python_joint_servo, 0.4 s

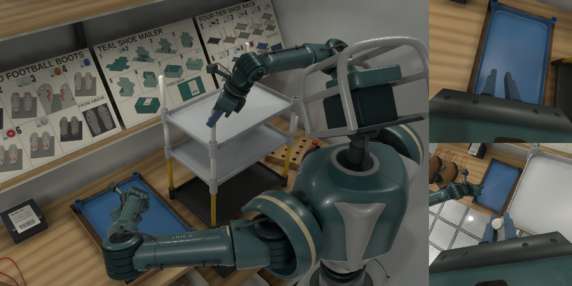R joints 119 18 -88 99 97 -76 50, 450 48 496, 41 29 -86, 57 -82 0, 15. L joints 81 54 -105 90 57 -44 52, 589 305 158, 54 -2 -84, -3 -100 1, 18. Torso joints 508. Base. Camera -271 666 1127, 60 -52 -60, -66 -75 -1
right.servo_j([2.085, 0.313, -1.530, 1.725, 1.690, -1.331, 0.875])
right.gripper.move(0.015)
left.servo_j([1.413, 0.934, -1.826, 1.572, 0.992, -0.766, 0.915])
left.gripper.move(0.018)
torso.move(0.508)
base.move(0.000, 0.000, 0.000)

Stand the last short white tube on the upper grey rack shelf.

right.servo_j([2.087, 0.315, -1.528, 1.727, 1.692, -1.333, 0.875])
right.gripper.move(0.034)
